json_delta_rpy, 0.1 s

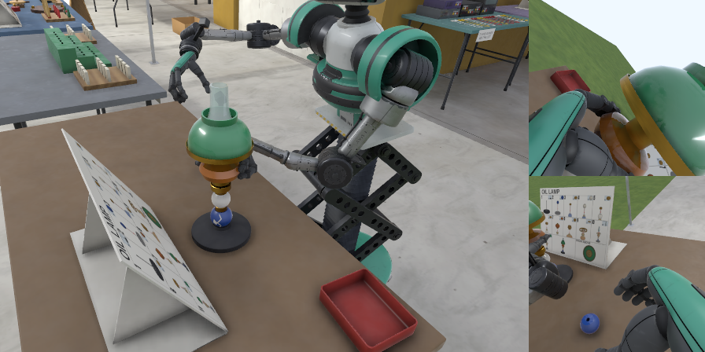R 475 -170 203, -28 64 -72, 92 40 0, 72, tips 15 3 124, 21 90 125, 4 90 125, -12 91 122, -27 92 108. L 514 229 185, 68 74 2, 74 -68 0, 85, tips 14 5 125, 23 -96 127, 6 -94 126, -10 -43 56, -22 -42 50. Base. Camera 711 898 618, -34 -76 -55, -92 38 5

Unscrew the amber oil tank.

{"left": {"position": {"x": -0.2, "y": -0.2, "z": -0.8}, "rotation": {"roll": 0.2, "pitch": 0.1, "yaw": 0.4}, "grip": 0.72}}
